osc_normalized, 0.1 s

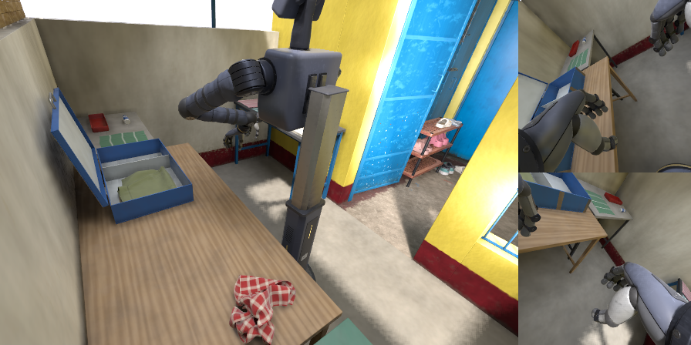R 478 -173 183, 0 0 -100, 94 33 0, 50, tips 15 14 125, 21 79 126, 4 79 125, -13 80 121, -28 82 109. L 404 10 184, 0 0 -100, -98 -19 0, 50, tips 15 -15 124, 21 -79 125, 4 -79 125, -13 -79 121, -28 -81 109. Base. Camera -619 789 806, 62 -59 -52, -66 -75 7

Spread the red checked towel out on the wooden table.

[0.000, 0.000, 0.000, 0.000, 0.000, 0.000, -0.05, 0.000, 0.000, 0.000, 0.000, 0.000, 0.000, 0.000, 0.000, 0.000, 0.000, 0.000, 0.000, 0.000, 0.000, 0.000, -0.002, 0.000, 0.001, 0.000, 0.000, 0.000, -0.04, 0.000, 0.000, 0.000, 0.000, 0.000, 0.000, 0.000, 0.000, 0.000, 0.000, 0.000, 0.000, 0.000, 0.000, 0.000, -0.055, 0.000, -0.003]
